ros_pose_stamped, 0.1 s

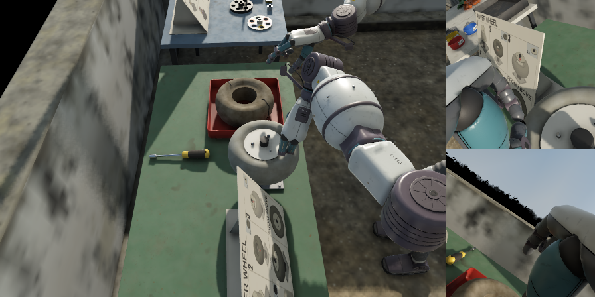R 694 -282 258, 54 15 -83, 80 21 56, 58, tips 21 4 153, 21 111 154, 8 55 93. L 707 69 227, 13 -5 -99, -30 -96 1, 0, tips 25 -45 133, 28 -69 136, 8 -55 79. Base. Camera 836 691 1043, 6 -60 -80, -100 -3 -4
right_pose: {position: {x: 0.6938, y: -0.2820, z: 0.2576}, orientation: {x: 0.583, y: 0.757, z: 0.235, w: 0.179}}
right_gripper: {position: 0.0583}
right_thumb: {thumb_x: 0.0215, thumb_y: 0.0043, thumb_z: 0.1532}
right_index: {index_x: 0.0214, index_y: 0.1114, index_z: 0.1544}
right_middle: {middle_x: 0.0080, middle_y: 0.0546, middle_z: 0.0927}
left_pose: {position: {x: 0.7066, y: 0.0692, z: 0.2273}, orientation: {x: 0.986, y: -0.149, z: 0.070, w: 0.015}}
left_gripper: {position: 0.0000}
left_thumb: {thumb_x: 0.0246, thumb_y: -0.0455, thumb_z: 0.1333}
left_index: {index_x: 0.0281, index_y: -0.0692, index_z: 0.1359}
left_middle: {middle_x: 0.0084, middle_y: -0.0554, middle_z: 0.0790}
base: {forward: 0.0000, left: 0.0000, turn_left: 0.000}

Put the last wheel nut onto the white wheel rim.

right_pose: {position: {x: 0.6937, y: -0.2822, z: 0.2580}, orientation: {x: 0.583, y: 0.757, z: 0.236, w: 0.179}}
right_gripper: {position: 0.0587}
right_thumb: {thumb_x: 0.0216, thumb_y: 0.0042, thumb_z: 0.1534}
right_index: {index_x: 0.0215, index_y: 0.1115, index_z: 0.1543}
right_middle: {middle_x: 0.0085, middle_y: 0.0547, middle_z: 0.0922}
left_pose: {position: {x: 0.7277, y: 0.0519, z: 0.2232}, orientation: {x: 0.996, y: -0.045, z: 0.070, w: 0.003}}
left_thumb: {thumb_x: 0.0254, thumb_y: -0.0540, thumb_z: 0.1291}
left_index: {index_x: 0.0292, index_y: -0.0611, index_z: 0.1316}
left_middle: {middle_x: 0.0084, middle_y: -0.0555, middle_z: 0.0798}
base: {forward: 0.0000, left: -0.0001, turn_left: 0.000}
